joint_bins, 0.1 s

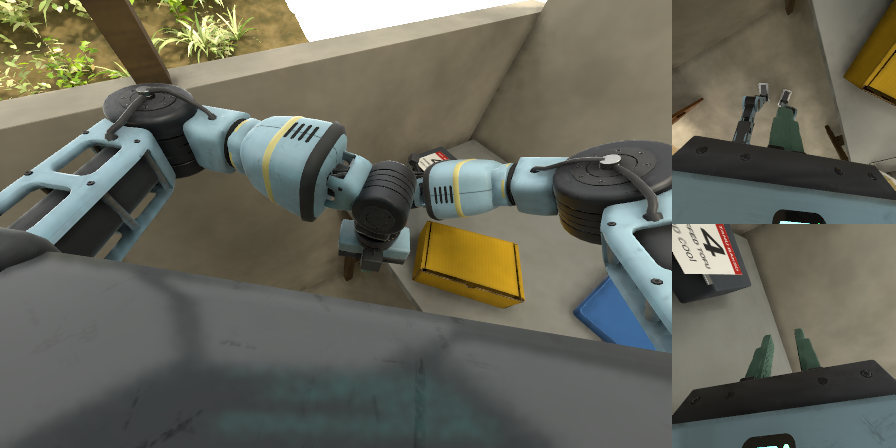R joints 104 10 -131 72 34 -99 46, 639 -261 153, 60 -78 -19, 8 -18 98, 30. L joints 104 11 -97 113 86 -84 103, 326 -20 163, -1 0 -100, 0 -100 0, 0. Torso joints 479. Base. Camera 132 11 589, 55 9 -83, 16 -99 0

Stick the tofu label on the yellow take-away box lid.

128 128 128 128 128 128 128 70 128 128 128 128 128 128 128 1 128 133 126 138
